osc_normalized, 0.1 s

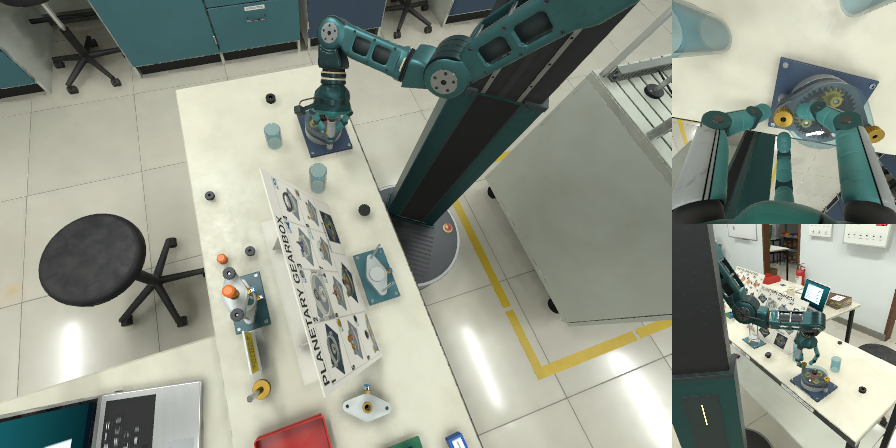R 48 -400 90, 1 0 -100, -96 -26 -1, 37, tips 0 -26 152, 23 13 152, -24 14 152. Base. Camera 595 -276 787, -37 -4 -93, -26 96 6

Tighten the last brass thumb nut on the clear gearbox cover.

[0.000, 0.000, -0.014, 0.000, 0.000, 0.000, 0.51, 0.000, 0.000, 0.000, 0.000, 0.000, 0.000, 0.000, 0.000, 0.000, 0.000, 0.000, 0.000]
